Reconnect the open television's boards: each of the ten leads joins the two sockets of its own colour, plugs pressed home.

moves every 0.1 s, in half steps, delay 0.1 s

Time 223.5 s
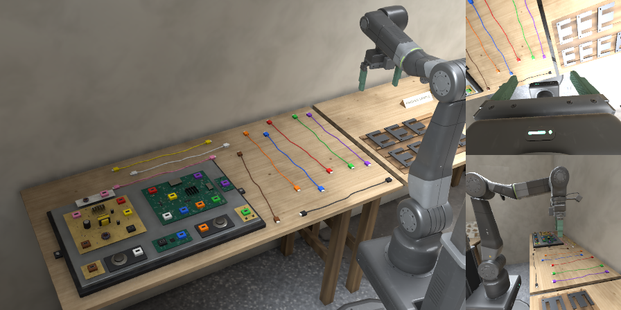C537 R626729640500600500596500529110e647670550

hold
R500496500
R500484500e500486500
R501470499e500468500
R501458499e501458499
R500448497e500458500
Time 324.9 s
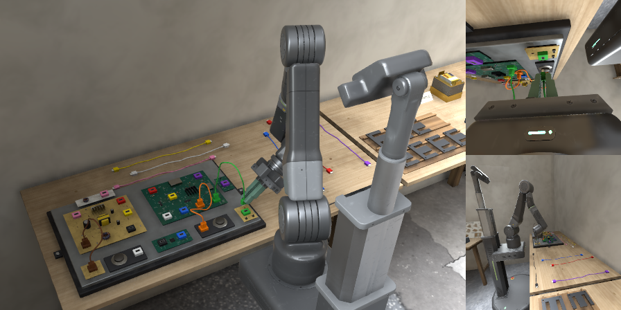C537 R519782558433564463549500413009e550653558

R507510499498500499500
R512520502
R509526500
R503526499
R501522498
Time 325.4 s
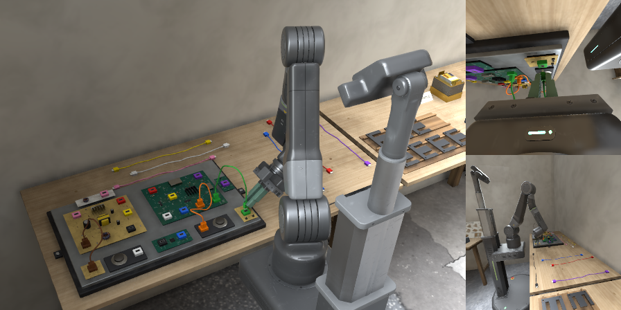C537 R521786558433564462549499413009e551656563

R501520498
R500518500
R500518500
R500514500
hold
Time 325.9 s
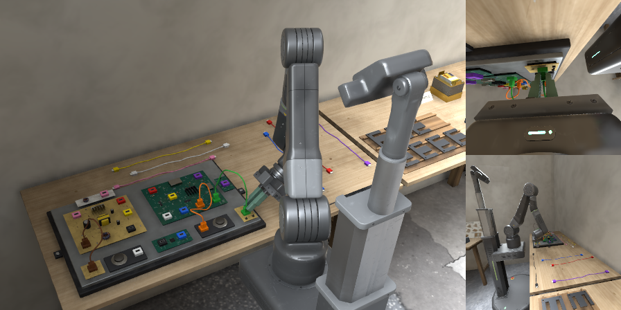C537 R521789558432563462549499413009e551660569

hold
R498506499
R498500499
hold
R499498497
hold
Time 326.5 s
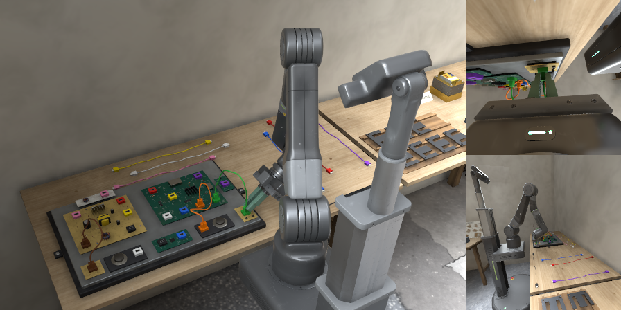C537 R521789558433564462549499413009e551659567

hold
R500498500500500500521
hold
hold
hold
hold
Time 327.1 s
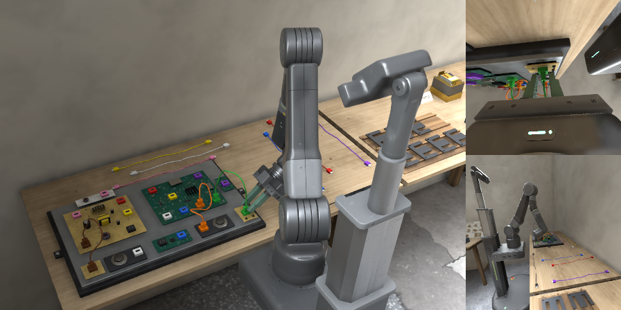C537 R521789559433564462549499413030e551659567

hold
hold
hold
R499498497
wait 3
R501488498500498496500
R503468499504496488500
R503452499508496481500
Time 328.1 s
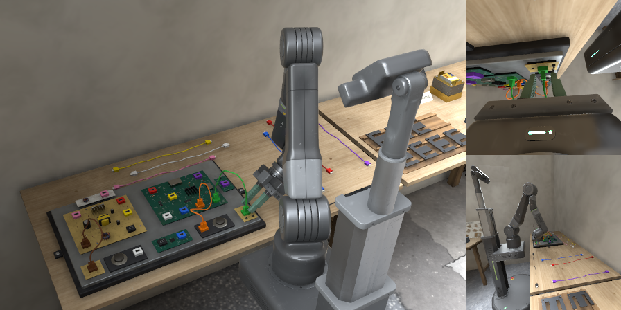C537 R521788559434565462549498413030e550658565

R501446498511496474500
R499442497516496470500
R498440499519500469500
R500432500519502474500
R500416500518502480500
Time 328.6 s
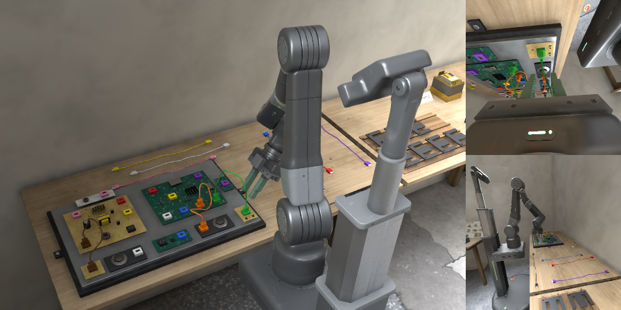C537 R521773559453583469551496414030e548643531

R502406501513502489500
R502406505509502496500
R508424520506500501500
R514448537509500505500
R524478561512500507500
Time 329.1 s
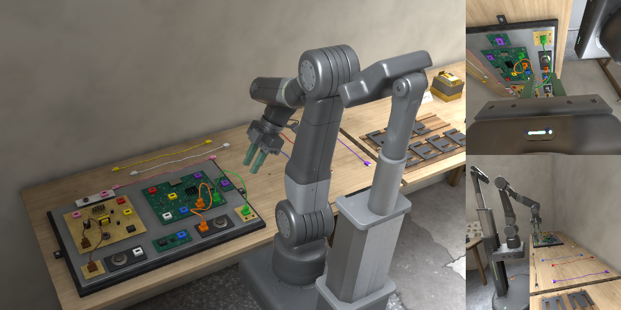C537 R522750560461590480549502413030e558639500

R533506579513498505500
R538528590514496503500
R539536593514492503500
R540536594516490504500
R540536596519488503500
